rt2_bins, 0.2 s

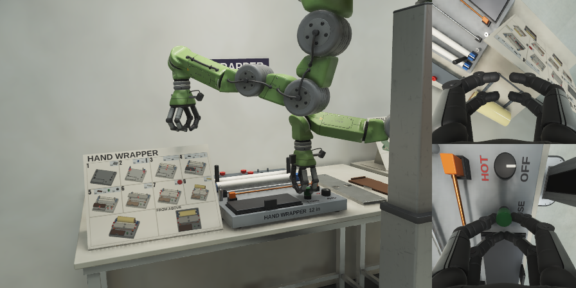R 347 101 85, 1 -1 -100, -100 -4 -1, 19, tips 18 -17 146, 18 18 146, -18 5 143, -18 -6 142. L 497 492 311, 0 0 -100, -57 82 0, 14, tips 18 15 131, 18 -15 131, -18 -15 130, -18 15 131. Base. Camera -747 775 462, 94 -30 -15, -31 -95 -4

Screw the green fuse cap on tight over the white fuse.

0 133 127 128 129 129 45 247 128 128 128 128 128 128 128 128 128 128 128 128 128 128 128 128 128 128 227 128 128 128 128 128 128 128 128 128 128 128 128 128 128 128
